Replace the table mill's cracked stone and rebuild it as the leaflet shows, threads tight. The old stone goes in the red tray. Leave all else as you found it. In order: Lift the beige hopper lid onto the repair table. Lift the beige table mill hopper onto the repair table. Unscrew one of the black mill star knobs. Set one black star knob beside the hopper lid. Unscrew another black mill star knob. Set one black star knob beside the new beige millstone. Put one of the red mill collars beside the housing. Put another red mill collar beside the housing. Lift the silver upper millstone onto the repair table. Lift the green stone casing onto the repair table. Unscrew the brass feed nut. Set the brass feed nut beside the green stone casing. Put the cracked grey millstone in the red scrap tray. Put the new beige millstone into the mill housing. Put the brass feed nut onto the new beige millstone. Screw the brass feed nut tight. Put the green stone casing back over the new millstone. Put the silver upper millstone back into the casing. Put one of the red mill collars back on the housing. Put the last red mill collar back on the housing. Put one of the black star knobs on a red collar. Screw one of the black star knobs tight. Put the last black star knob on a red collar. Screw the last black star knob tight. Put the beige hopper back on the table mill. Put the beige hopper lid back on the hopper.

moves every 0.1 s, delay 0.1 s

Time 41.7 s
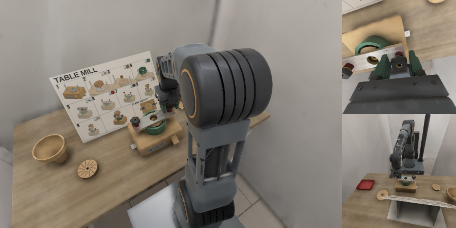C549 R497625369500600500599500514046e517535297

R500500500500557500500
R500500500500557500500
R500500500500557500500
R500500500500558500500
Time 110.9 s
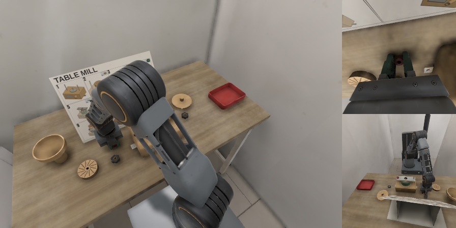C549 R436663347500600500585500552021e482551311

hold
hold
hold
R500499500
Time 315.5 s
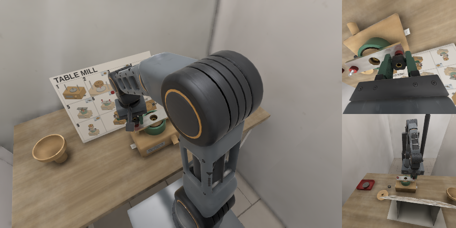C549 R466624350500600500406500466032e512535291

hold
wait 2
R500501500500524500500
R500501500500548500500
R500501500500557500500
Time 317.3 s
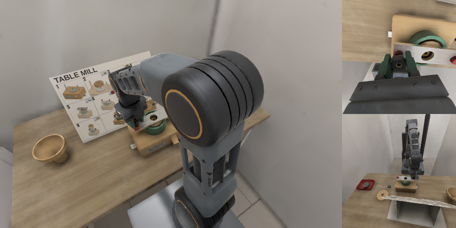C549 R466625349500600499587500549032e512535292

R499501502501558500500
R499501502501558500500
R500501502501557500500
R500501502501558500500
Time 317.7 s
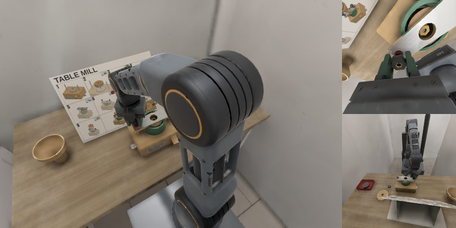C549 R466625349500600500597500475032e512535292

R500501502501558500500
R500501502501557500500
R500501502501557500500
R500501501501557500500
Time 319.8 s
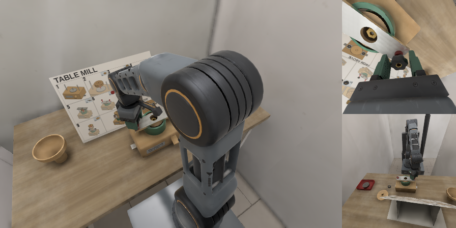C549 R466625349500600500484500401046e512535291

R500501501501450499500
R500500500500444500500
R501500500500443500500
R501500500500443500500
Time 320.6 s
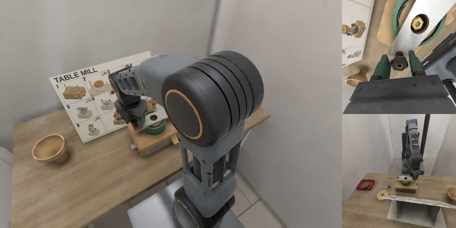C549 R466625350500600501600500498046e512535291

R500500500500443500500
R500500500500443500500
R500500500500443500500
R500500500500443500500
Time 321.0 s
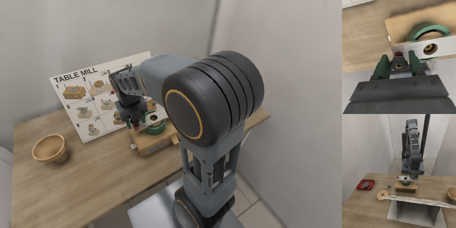C549 R466625350499600500574500568046e512535291

R500500500500442500500
R500500500500442499500
R500500500501443499500
R500500500500443500500
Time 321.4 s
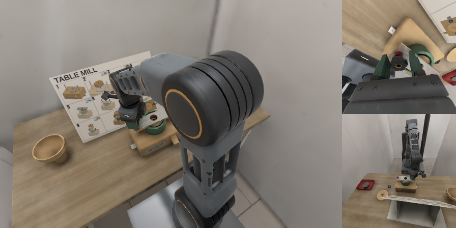C549 R466625350500600500484500599046e512535291

R500500500500443500500
R500500500500443500500
R500500500500442500500
R500500500500442500500
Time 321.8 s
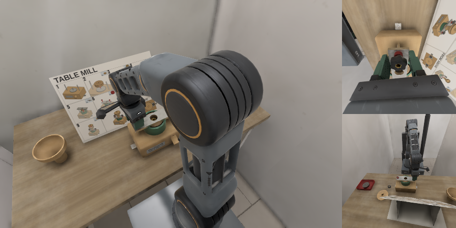C549 R466625349500600499421500561046e512535292

R500500500500443500500
R500500500501443500500
R500500500501452500500
R500500500500474499500
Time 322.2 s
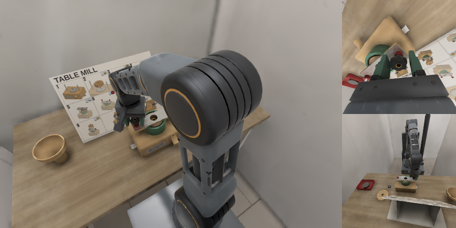C549 R466625350500600500402500480046e512535292

hold
R500500500500499500500
hold
hold
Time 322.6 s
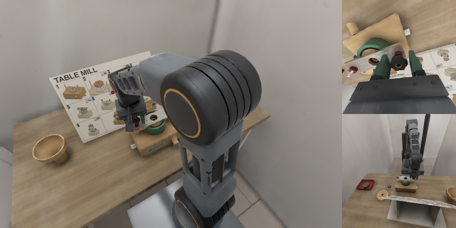C549 R466625349501600500406500466046e512535292

R500500500500501500460
R500500500500500500460
R500500500500500500460
hold
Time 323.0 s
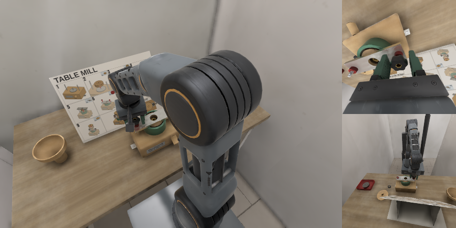C549 R466625349500600500406500466045e512535292

hold
R500500500500500500464
R500500500
hold
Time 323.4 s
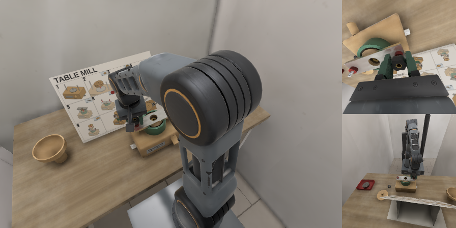C549 R466625349501600500406500466032e512535292

R500500500500509500500
R500500500500531500500
R500500500500550501500
R500500500500556501500
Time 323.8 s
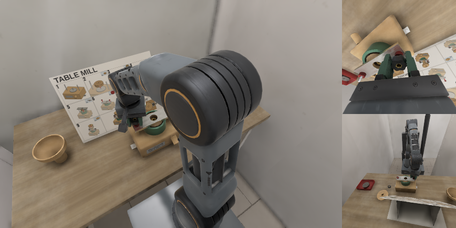C549 R466625349500600499400500508032e512535292

R499500500500557501500
R499500500500558501500
R499500500500557501500
R499500500500557501500
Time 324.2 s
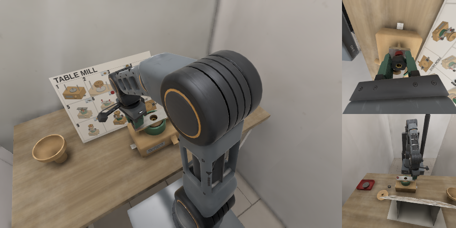C549 R466625349500600499442501581032e512535292

R499500501501557501500
R499500501501558501500
R499500501501558501500
R499500501501557501500
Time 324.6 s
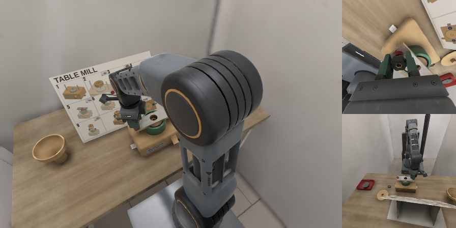C549 R466625349500600499525501597032e512535292

R499500501501557501500
R499500502501558501500
R499500502501558500500
R499500502501557500500
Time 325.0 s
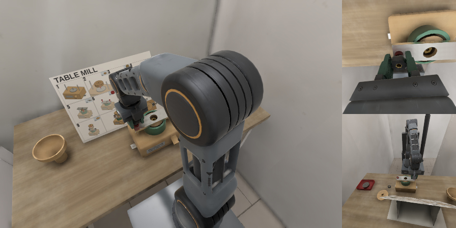C549 R466625349500600499590500543032e512535292

R499500502501557500500
R499500502501558500500
R500500502501558500500
R500500502501557500500
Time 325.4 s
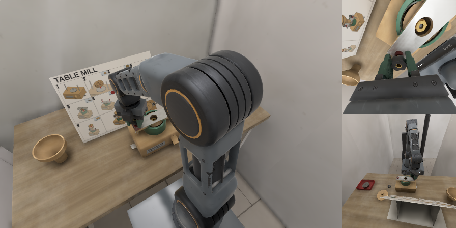C549 R466625349500600500591500458032e512535292

R500500502501557500500
R500500502501558500500
R500500502501558500500
R500500501500557500500
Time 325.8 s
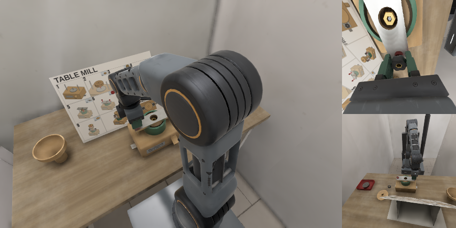C549 R466625349500600500527500404032e512535292

R500500501500548500500
R500500501501526500500
R500500501500508500500
hold
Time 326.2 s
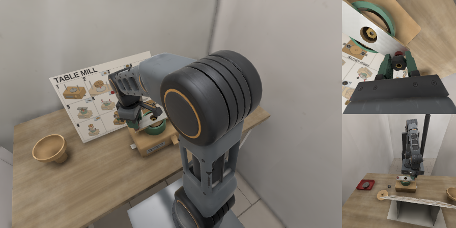C549 R466625349500600500482500402032e512535292

hold
R500500501500500500514
hold
hold
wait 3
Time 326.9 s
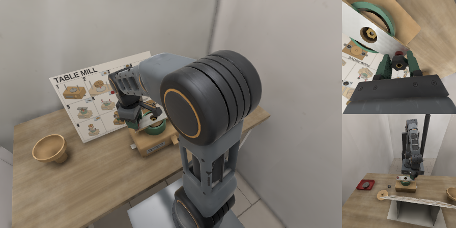C549 R466625350500600500482500402046e512535292

R501500500500490500500
R501500500500468500500
R500500500501450500500
R500500500501444500500
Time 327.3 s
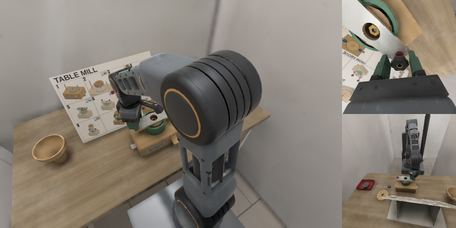C549 R466625350500600500514500401046e512535292

R500500500500443499500
R500499500500443499500
R500500500500442500500
R500500500500442500500
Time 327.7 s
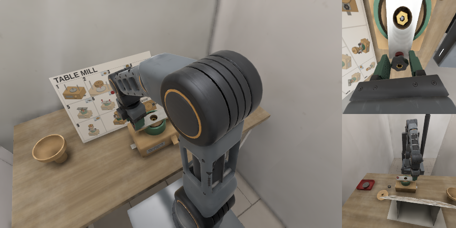C549 R466625350500600501585500447046e512535291

R500500500500443499500
R500500500500443499500
R500500500500443500500
R500500500500443500500
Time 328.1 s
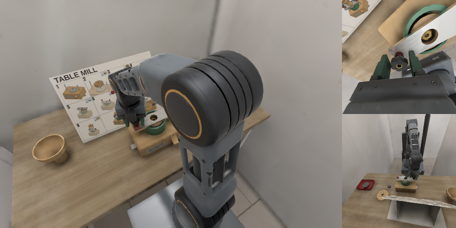C549 R466625350500600500591500541046e512535291

R500500500500443500500
R500500500500442500500
R500500500500443499500
R500500500500443499500
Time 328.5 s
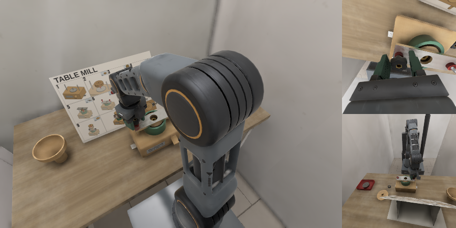C549 R466625350499600500538500593046e512535291

R500500500500443500500
R500500500500442500500
R500500500500442500500
R500500500500443500500
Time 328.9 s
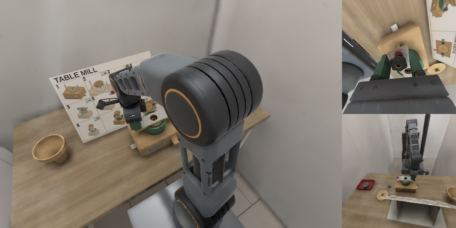C549 R466625349500600499453500588046e512535292

R500500500500443500500
R500500500501443500500
R500500500501443500500
R500499500500442499500
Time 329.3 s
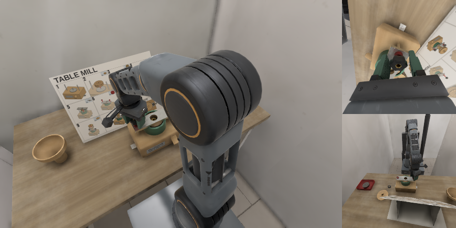C549 R466625349500600500402500522046e512535292

R500499500500451499500
R500500500500474500500
hold
hold
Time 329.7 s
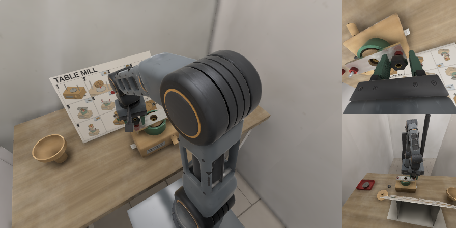C549 R466625349500600500406500466046e512535292

R500500500500500500460
R500500500500500500460
R500500500500500500460
hold
R500500500500500500460
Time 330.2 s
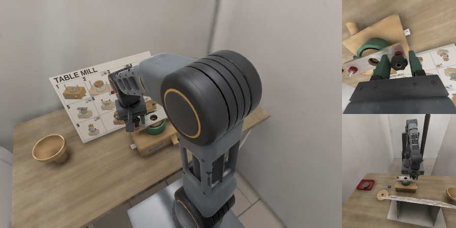C549 R466625349500600500406500466037e512535292

R500500500
R500500500500502500500
R500500500500520500500
R500500500500543500500
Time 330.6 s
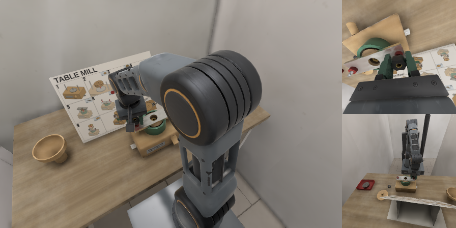C549 R466625350500600500404500471032e512535292

R500500500500555500500
R500500500500557501500
R499500500500557501500
R499500500500557501500
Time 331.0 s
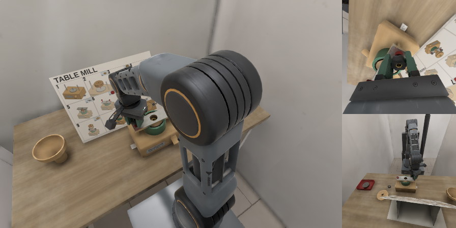C549 R466625350500600499419500558032e512535292

R499500500500557501500
R499500500500558501500
R498500501500558501500
R498500501500557501500
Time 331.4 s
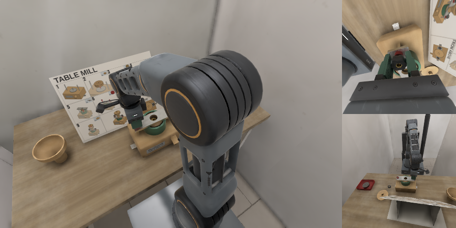C549 R466625349500600499482501598032e512535292

R498500501501557501500
R498500501501558501500
R498500502501558501500
R499500502501557501500
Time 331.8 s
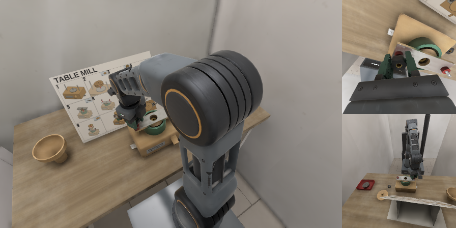C549 R466625349500600499564500577032e512535292

R499500502501557501500
R499500502501558500500
R499500502501558500500
R499500502501557500500
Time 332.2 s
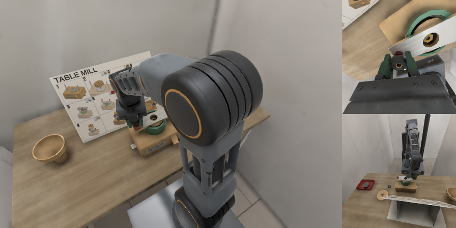C549 R466625349500600500600500501032e512535292

R500500502501557500500
R500500502501557500500
R500500502501558500500
R500500502501558500500
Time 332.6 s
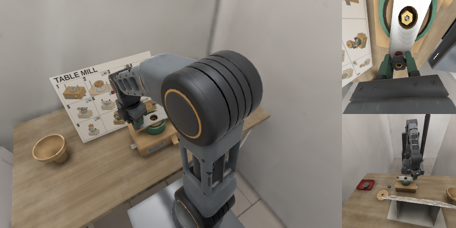C549 R466625349500600500565500424032e512535292

R500500502501557500500
R501500501500556500500
R501500501500538500500
R501500501500515500500
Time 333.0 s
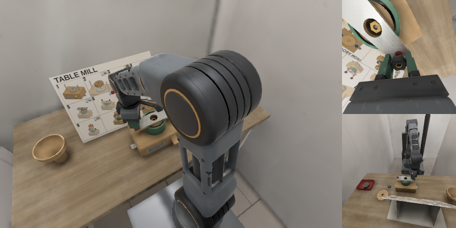C549 R466625349500600500488500401032e512535292

hold
hold
R501500501500499500514
hold
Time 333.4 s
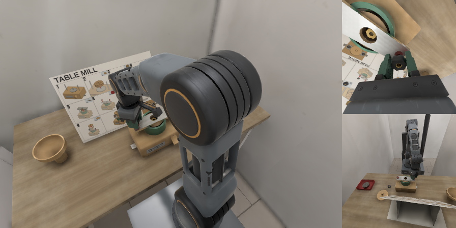C549 R466625349500600500482500402032e512535292

hold
hold
R500500500500498500500
R500500500500480500500
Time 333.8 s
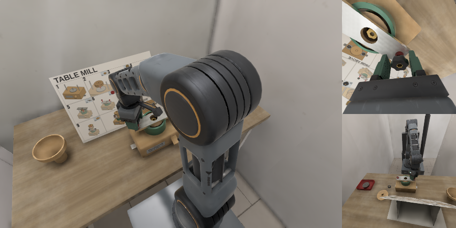C549 R466625350500600500483500401046e512535292

R500500500500458499500
R500500500501446499500
R500500500500443500500
R500500500500442500500
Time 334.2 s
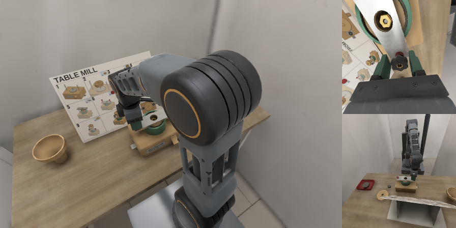C549 R466625350501600500554500416046e512535292

R500500500500443500500
R500500500500443500500
R500500500500443500500
R500500500500443499500
